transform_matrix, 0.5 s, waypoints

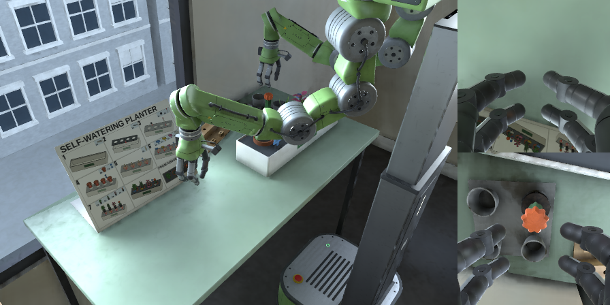R 551 -103 1012, 2 -3 -100, -20 98 -3, 50, tips 18 -33 147, 18 33 146, -18 33 147, -18 -33 146. L 344 519 1000, 0 0 -100, -28 96 0, 16, tips 19 16 147, 18 -16 146, -18 -16 147, -18 16 146. Base. Camera -309 1069 1744, 54 -58 -61, -73 -68 0
right matrix: -0.979 -0.204 0.018 0.551 -0.205 0.978 -0.026 -0.103 -0.013 -0.029 -0.999 1.012; gripper: 0.050; thumb: 0.018 -0.033 0.147; index: 0.018 0.033 0.146; middle: -0.018 0.033 0.147; ring: -0.018 -0.033 0.146
left matrix: -0.960 -0.281 -0.005 0.344 -0.281 0.960 0.002 0.519 0.004 0.003 -1.000 1.000; gripper: 0.016; thumb: 0.019 0.016 0.147; index: 0.018 -0.016 0.146; middle: -0.018 -0.016 0.147; ring: -0.018 0.016 0.146
base: 0.000 0.000 0.000

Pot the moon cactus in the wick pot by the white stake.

right matrix: -0.967 -0.256 -0.006 0.565 -0.256 0.967 -0.001 -0.099 0.006 0.001 -1.000 0.980; gripper: 0.052; thumb: 0.018 -0.034 0.147; index: 0.018 0.034 0.146; middle: -0.018 0.035 0.147; ring: -0.018 -0.034 0.146
left matrix: -0.960 -0.281 -0.005 0.344 -0.281 0.960 0.001 0.519 0.005 0.002 -1.000 1.000; thumb: 0.019 0.015 0.146; index: 0.018 -0.015 0.146
